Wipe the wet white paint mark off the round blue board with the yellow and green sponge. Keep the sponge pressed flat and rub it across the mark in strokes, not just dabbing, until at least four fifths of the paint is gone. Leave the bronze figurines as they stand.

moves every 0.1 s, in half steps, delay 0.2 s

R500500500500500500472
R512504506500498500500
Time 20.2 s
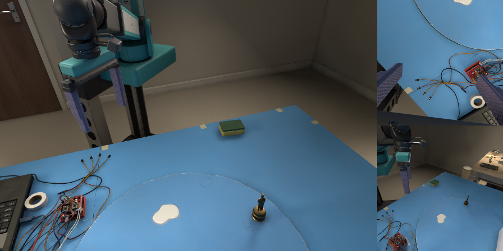C536 R440594392500600500452500412128e438531415

R527510512500496500500
R553518525500492500500
R578526538500486500500
R593532547500484500500
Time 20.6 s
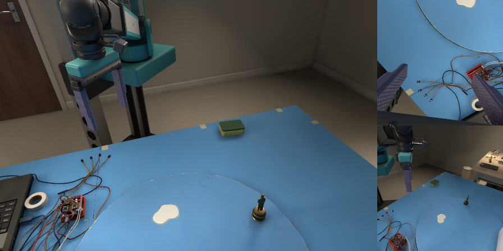C536 R443595393500600500454500411102e441532416

R597534550500484500500
R595532550500484498500
R596532552502484498500
R594532555502484500500
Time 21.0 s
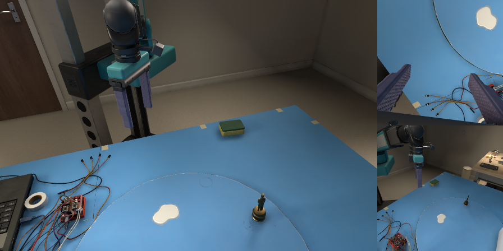C536 R463602403499600500465499406100e456538425

R594534555502484500500
R593534557500484498500
R591534559500484498500
R589536560502484498500
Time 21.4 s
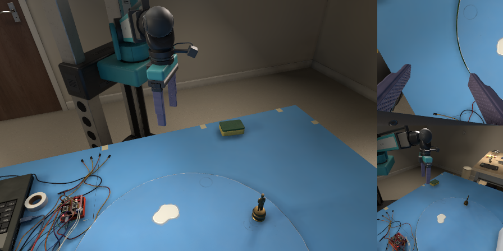C536 R483609415499600500476500403100e473544436

R589536560502484498500
R588536562500484498500
R586538565500482500500
R584540565502482500500
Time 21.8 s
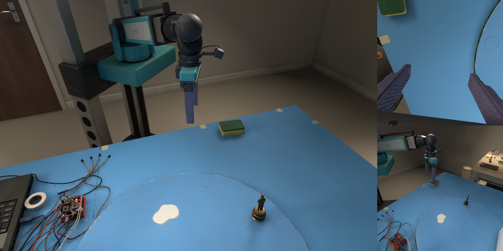C536 R499616426499600500486500401100e488551447

R582542565502484498500
R581542568502484498500
R579542568502484498500
R574542565502484498500
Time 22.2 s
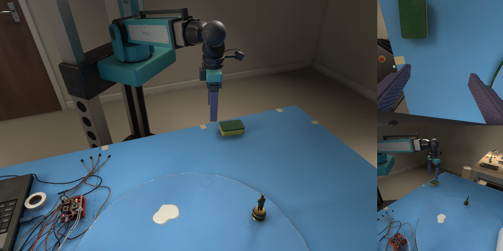C536 R520625441499600500500500400100e502558459

R567540563500486498500
R554530549500490500500
R536520533502492500500
R518512516
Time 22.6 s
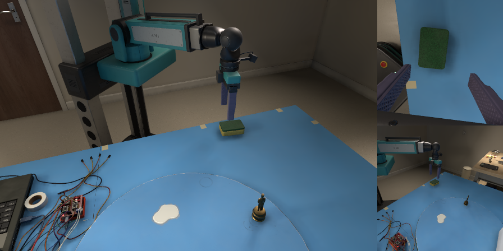C536 R535634455499600499511499401100e515565470

hold
hold
hold
R505532503
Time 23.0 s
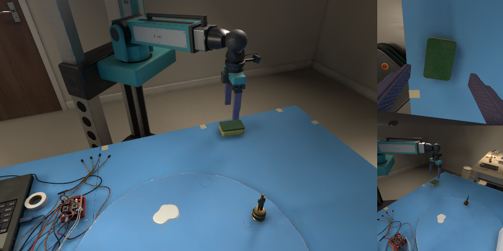C536 R538636458499600500514500401100e519568474

R510566506
R510588506
R505588503500500500488
R500568502
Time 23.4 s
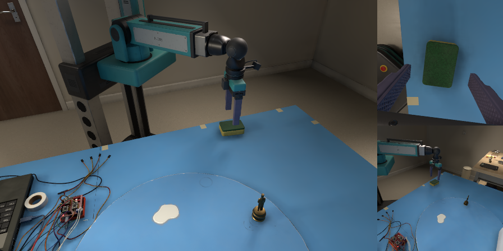C536 R539645459499600501514501401100e520573474

R500540500
R500518500
hold
hold
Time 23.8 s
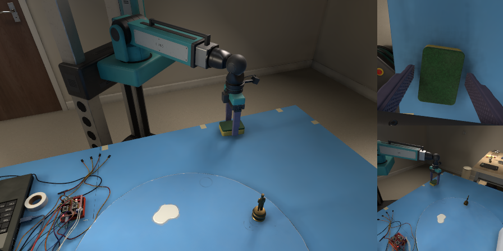C536 R540658459499600501514501401088e521585474

R500498500500500500460
R500500500500500500460
R500500500500500500470
hold
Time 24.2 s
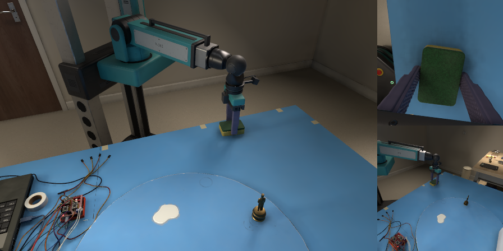C536 R540658459500600500514501401058e520586474

hold
hold
hold
hold
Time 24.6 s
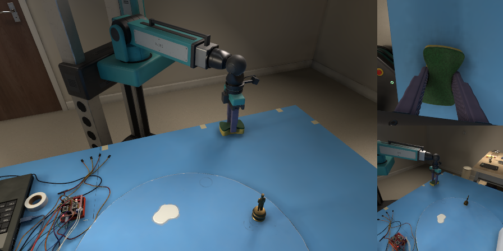C536 R540658459500600500514500401041e520585474

hold
hold
R497484497
R492466492
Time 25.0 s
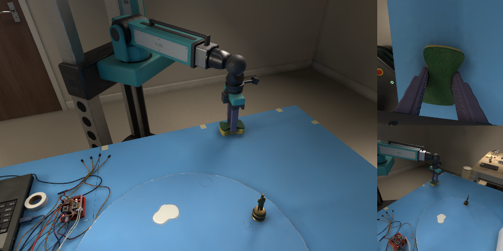C536 R540658459500600500514500401040e520585474

R476446475
R457438456
R442446441
R432464433
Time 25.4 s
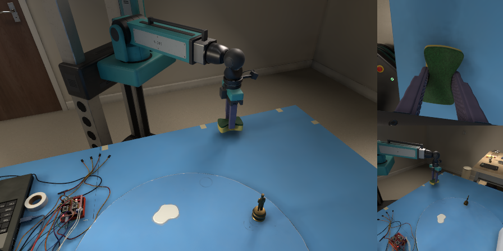C536 R536650455500600500514500401040e518580472

R428480428
R426490427
R426496427
R426500427
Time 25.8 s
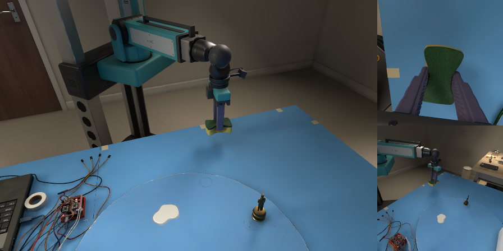C536 R522643441500600501514501401040e507573461

R426502425
R426504425
R427504424
R429504424
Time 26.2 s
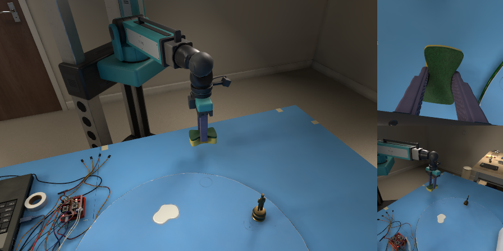C536 R506643426500600501514501401040e494573448

R431504421498500500500
R432506419
R436506416
R440508415
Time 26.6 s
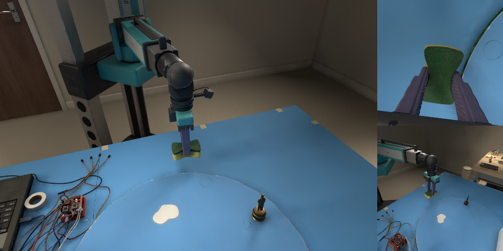C536 R491644409500600501514501401040e482574433

R444510414
R448510417
R462508433
R477506454
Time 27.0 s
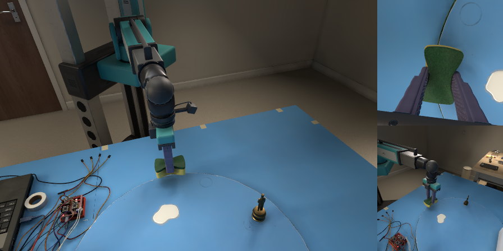C536 R480645393500600501514501401040e472575417

R489502478
hold
hold
hold
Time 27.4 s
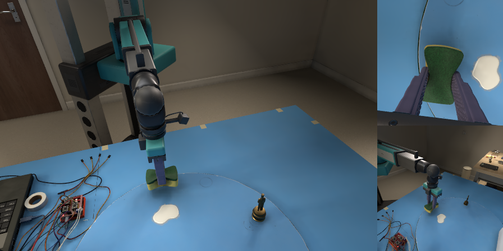C536 R474647383500600501514501401040e467576407

hold
R501502477
R500506453
R500512434
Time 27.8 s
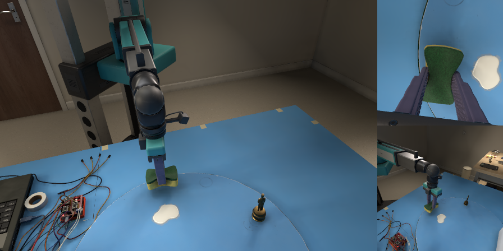C536 R474647383500600500514500401040e467576407

R499516431
R499518433
R501520442
R514528462
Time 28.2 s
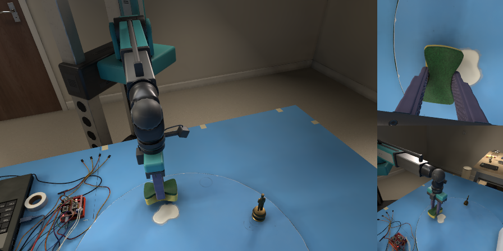C536 R473649369500600501514501401040e468578395

R528536479
R544530494
R548518504
R523512503
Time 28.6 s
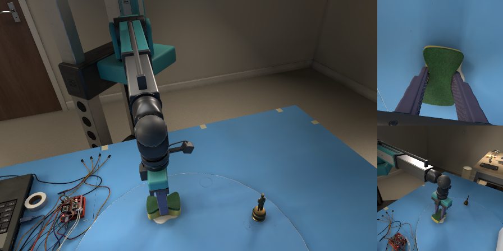C536 R477655362500600501514501401040e470583386

R487510499
R454508494
R439506491
R466506495
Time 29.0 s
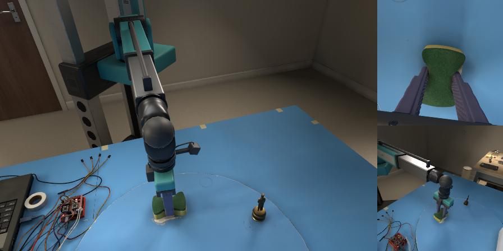C536 R479656362500600500514500401040e474584386

R504502501
R515486501
R507468494
R499470469
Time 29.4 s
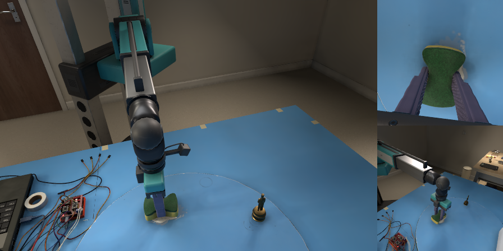C536 R475656361500600500514500401040e468584385

R499488451
R513516458
R529534483
R541528501
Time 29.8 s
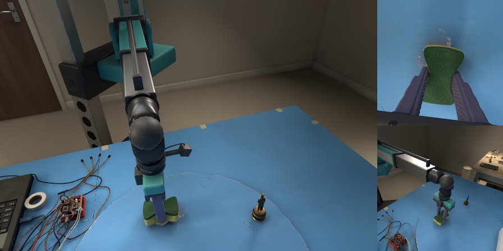C536 R475652354500600501514501401040e469580380

R542516505
R519512502
R485510499
R462508496
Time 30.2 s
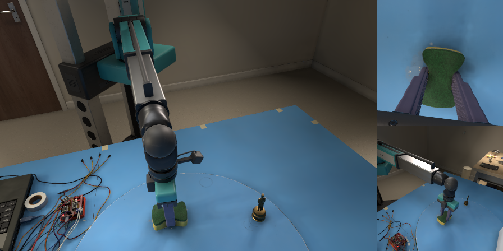C536 R482656354499600500514500401040e476584378

R454508496
R468506511
R486506530
R499506551
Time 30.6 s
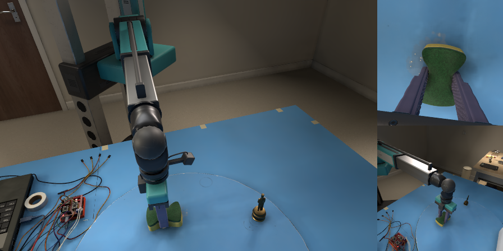C536 R476656353501600500514500401040e471585377

R504506565
R506506562
R504506546
R505506511
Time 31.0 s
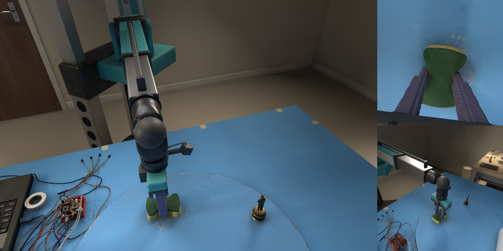C536 R476656363500600499514499401040e470584386

R506506474
R510506444
R512506426
R510506428
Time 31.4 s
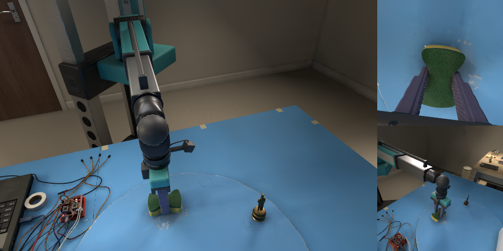C536 R477656363500600500514500401040e471585388

R506506445
R501506485
R495506524
R490506558
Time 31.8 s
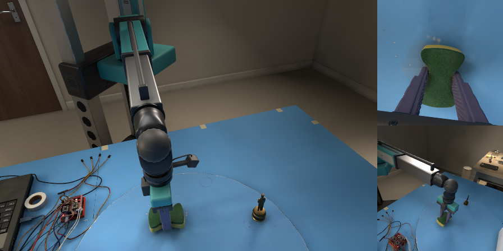C536 R479656352500600501514501401040e473585375

R489506576
R488506574
R492506555
R497506515
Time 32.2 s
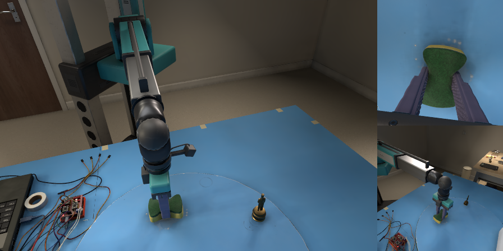C536 R477656362500600499514499401040e471585385

R503506477
R508506445
R510506426
R508506428
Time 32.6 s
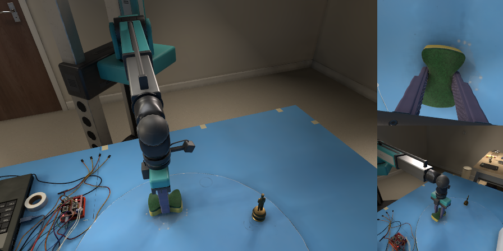C536 R477656363500600500514500401040e471585388

R506506445
R500506490
R493506534
R490506572
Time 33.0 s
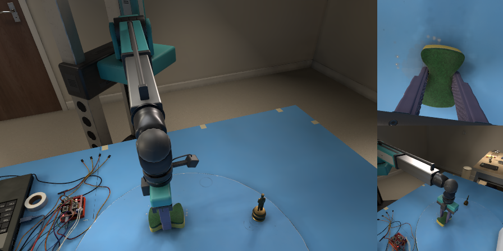C536 R479656351500600501514501401040e473585375

R486502593
R486486600
R486468593
R488456583
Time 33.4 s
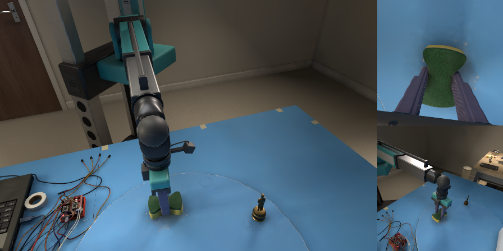C536 R477656363500600500514500401040e471584388

R490454572
R492466555
R496478536
R498490517
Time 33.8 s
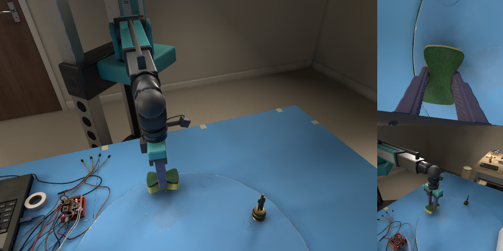C536 R474647382500600500514500401040e468578405

hold
hold
R511500514
R527500531
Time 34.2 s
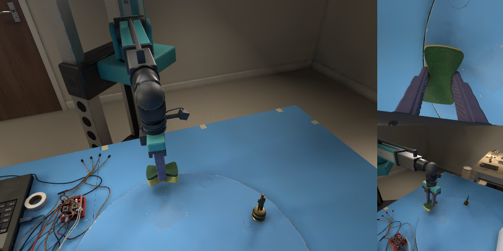C536 R474645386500600500514500401040e467575410

R549500553
R563498570
R570498581
R572498582
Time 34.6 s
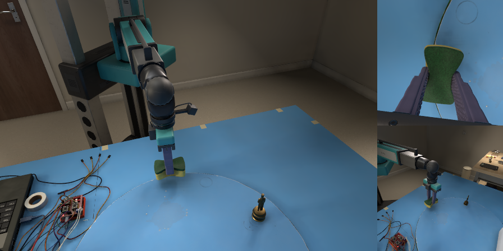C536 R481645394500600500514500401040e472575415

R573498580
R573498580
R571498580
R571498580
